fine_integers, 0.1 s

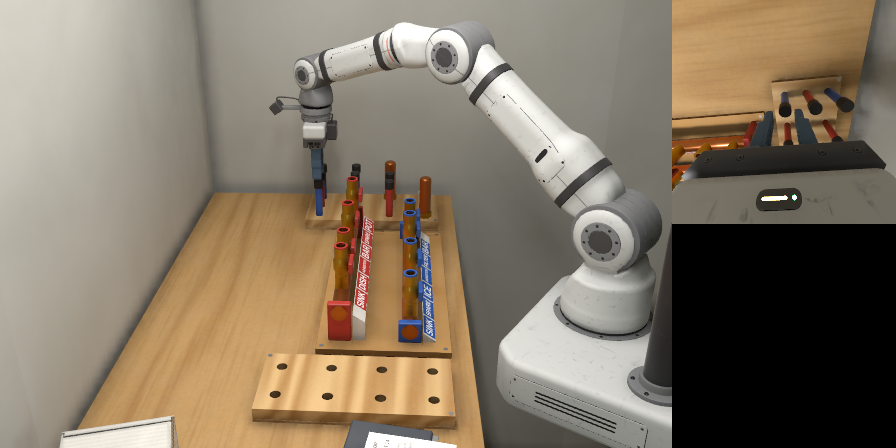R 737 -66 134, 0 0 -100, 54 -84 0, 30. Base. Camera -246 1136 749, 55 -71 -43, -80 -61 -2
73699,-6589,13448,30127,8750,30,2986,0,0,0

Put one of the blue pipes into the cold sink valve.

73797,-6706,12016,30125,8751,32,2986,-12,0,1
